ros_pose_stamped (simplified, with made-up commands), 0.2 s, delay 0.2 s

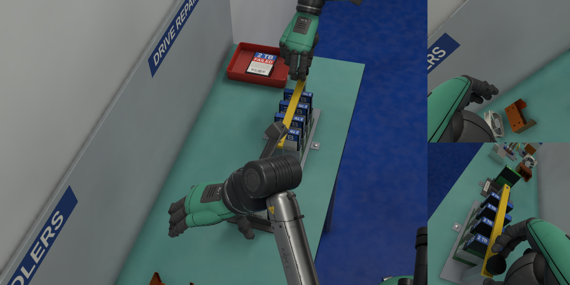R 488 -334 146, -1 0 -100, 17 98 -1, 36, tips 15 22 124, 24 72 125, 6 72 125, -10 40 66, -21 39 60. L 523 211 273, 0 0 -100, -100 0 0, 96, tips 15 12 123, 21 -106 124, 4 -106 125, -13 -107 122, -28 -104 102. Camera 304 638 1044, 27 -59 -76, -94 -32 -9
right_pose: {position: {x: 0.4884, y: -0.3341, z: 0.1460}, orientation: {x: -0.087, y: -0.996, z: 0.002, w: 0.006}}
right_gripper: {position: 0.0355}
right_thumb: {thumb_x: 0.0152, thumb_y: 0.0216, thumb_z: 0.1244}
right_index: {index_x: 0.0238, index_y: 0.0721, index_z: 0.1251}
right_middle: {middle_x: 0.0061, middle_y: 0.0722, middle_z: 0.1250}
right_ring: {ring_x: -0.0098, ring_y: 0.0403, ring_z: 0.0661}
right_little: {little_x: -0.0214, little_y: 0.0386, little_z: 0.0600}
left_pose: {position: {x: 0.5231, y: 0.2111, z: 0.2726}, orientation: {x: -0.707, y: 0.707, z: 0.000, w: 0.000}}
left_gripper: {position: 0.0960}
left_thumb: {thumb_x: 0.0151, thumb_y: 0.0120, thumb_z: 0.1231}
left_index: {index_x: 0.0211, index_y: -0.1057, index_z: 0.1242}
left_middle: {middle_x: 0.0040, middle_y: -0.1062, middle_z: 0.1253}
left_ring: {ring_x: -0.0125, ring_y: -0.1069, ring_z: 0.1215}
left_little: {little_x: -0.0281, little_y: -0.1044, little_z: 0.1022}

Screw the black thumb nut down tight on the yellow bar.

right_pose: {position: {x: 0.4894, y: -0.3322, z: 0.1463}, orientation: {x: 0.366, y: -0.931, z: 0.001, w: 0.003}}
right_thumb: {thumb_x: 0.0151, thumb_y: 0.0218, thumb_z: 0.1244}
right_index: {index_x: 0.0238, index_y: 0.0716, index_z: 0.1251}
right_middle: {middle_x: 0.0061, middle_y: 0.0717, middle_z: 0.1250}
right_ring: {ring_x: -0.0100, ring_y: 0.0404, ring_z: 0.0655}
right_little: {little_x: -0.0212, little_y: 0.0386, little_z: 0.0600}
left_pose: {position: {x: 0.5232, y: 0.2118, z: 0.2726}, orientation: {x: -0.707, y: 0.707, z: 0.000, w: 0.000}}
